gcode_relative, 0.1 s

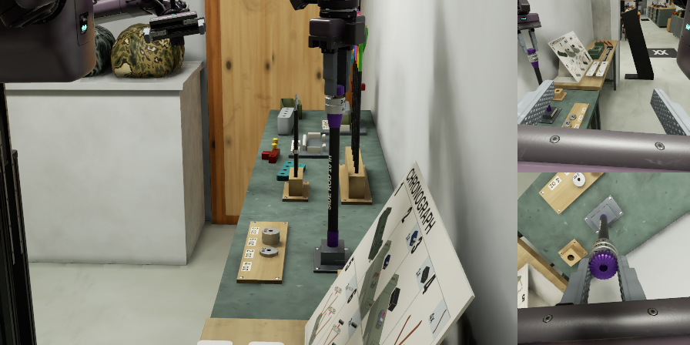R 618 -238 332, 0 0 -100, 62 78 0, 29. L 297 156 382, 9 -99 -7, -99 -8 -14, 110. Base. Camera 478 -1564 583, 0 96 -29, 100 0 -1

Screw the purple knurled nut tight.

T1 G91 G1 X0.0 Y0.0 Z0.0 A0.0 B0.0 C0.0 S44.1
